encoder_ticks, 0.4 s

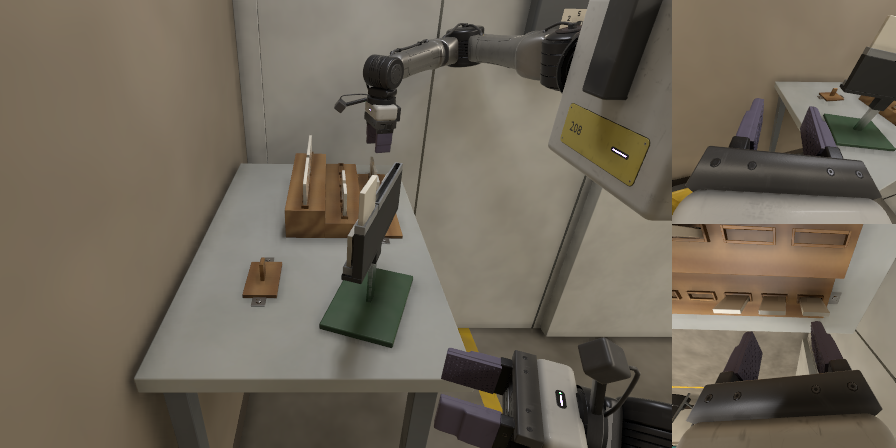R joints 77 79 -86 124 83 -84 33, 389 -385 130, 0 0 -100, 22 -98 0, 62. L joints -31 37 20 131 82 -15 141, 399 367 142, 94 -35 1, -35 -94 0, 48. Torso joints 322. Base. Camera 523 624 474, -3 -87 -50, -100 2 2
2923,2943,1074,3461,2994,1088,2427,62,1701,2466,2274,3533,2986,1873,3652,48,322,0,0,2048

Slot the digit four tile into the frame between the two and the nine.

2877,3000,1061,3419,2974,1149,2475,62,1702,2466,2274,3532,2985,1873,3653,48,322,0,0,2048
